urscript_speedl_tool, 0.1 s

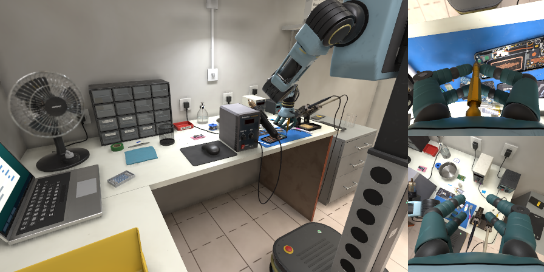R 574 46 1217, -51 77 39, 62 0 79, 35, tips 19 -26 131, 19 26 131, -19 26 131, -19 -26 131. L 443 426 1083, 0 100 0, -95 0 -32, 9, tips 19 12 109, 19 -12 110, -19 -8 107, -19 8 107. Base. Camera 1214, -1 39 92, 100 2 0

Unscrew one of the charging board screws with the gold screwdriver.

speedl(in_tool([0.000, 0.000, 0.000, 0.00, 0.00, 0.00]), a=5) # right
rq_move(177) # right
set_thumb([0.000, 0.000, 0.000]) # right
set_index([0.000, 0.000, 0.000]) # right
set_middle([0.000, 0.000, 0.000]) # right
set_ring([0.000, 0.000, 0.000]) # right
speedl(in_tool([0.006, -0.031, 0.002, 0.00, -0.01, 1.70]), a=5) # left
rq_move(222) # left
set_thumb([0.000, 0.000, 0.000]) # left
set_index([0.000, 0.000, 0.000]) # left
set_middle([0.000, 0.000, 0.000]) # left
set_ring([0.000, 0.000, 0.000]) # left
set_base([0.000, 0.000, 0.00])
